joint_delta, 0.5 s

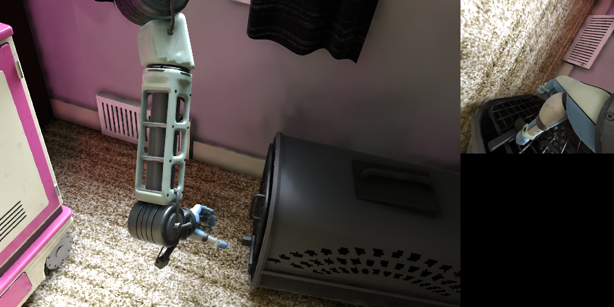R joints 47 106 -36 91 -34 -79 -68, 451 -603 170, 35 -76 -54, 65 62 -45, 80, tips 13 -8 104, 18 84 106, 3 86 105, -10 86 102, -23 86 87. Camera -49 -763 920, 70 21 -68, 37 -92 10

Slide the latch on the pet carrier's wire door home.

done
